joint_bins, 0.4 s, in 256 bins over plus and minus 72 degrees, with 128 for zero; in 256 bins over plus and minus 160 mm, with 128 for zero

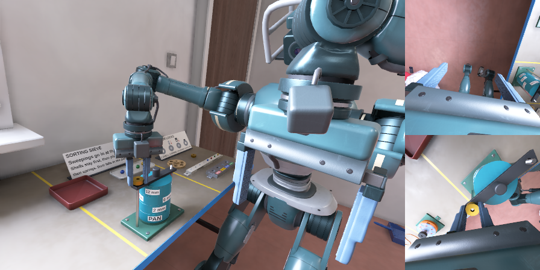R joints 110 54 -108 114 -80 84 166, 416 -228 159, 0 0 -100, -94 33 0, 27. L joints 116 36 -95 94 -68 98 -121, 457 150 291, 0 0 -100, 0 -100 0, 110. Torso joints 309. Base. Camera 685 210 439, -72 -63 -28, -67 73 10

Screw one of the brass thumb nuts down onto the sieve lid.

128 128 128 128 128 128 128 93 128 128 128 128 128 128 128 255 128 128 128 128
